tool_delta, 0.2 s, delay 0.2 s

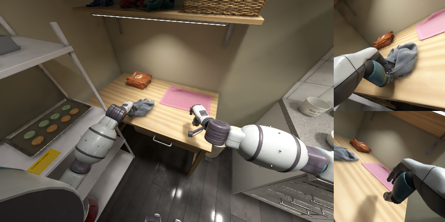R 165 542 432, -3 91 41, -5 -41 91, 40, tips 21 28 153, 30 88 154, 6 88 154. L -264 646 553, -2 98 21, 8 22 -97, 0, tips 22 -50 152, 30 -69 154, 6 -66 153. Base. Head 12 48. Camera 1507, 0 74 67, 100 0 0

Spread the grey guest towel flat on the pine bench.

R500500500500500500501t500500500i500500500m500500500 L521459442508501504501t503476490i500518493m500505497 B500500500
